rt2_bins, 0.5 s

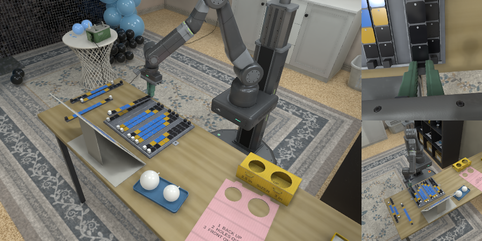R 437 -317 61, 9 0 -100, 1 -100 0, 11. Base. Camera 1175 572 841, -57 -52 -64, -69 72 2

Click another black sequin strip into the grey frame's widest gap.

0 128 131 125 128 129 128 255 128 128 128
